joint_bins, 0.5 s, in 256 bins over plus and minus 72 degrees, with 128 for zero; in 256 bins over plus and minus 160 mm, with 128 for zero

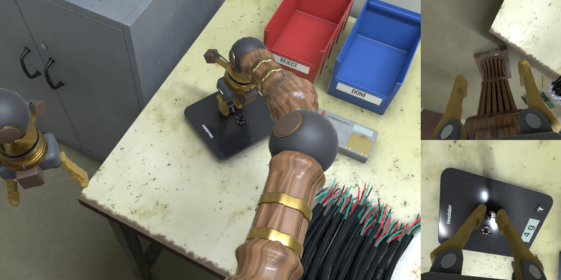R joints 95 42 49 50 -56 -52 -18, 608 -452 36, 20 6 -98, 27 -96 -1, 20. L joints 111 2 73 87 112 76 -101, 426 -60 193, 0 0 -100, 0 -100 0, 100. Torso joints 354. Camera 15 -222 897, 51 -15 -85, -29 -96 0

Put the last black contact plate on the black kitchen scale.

128 128 128 129 128 129 128 103 128 128 128 128 128 128 128 255 128
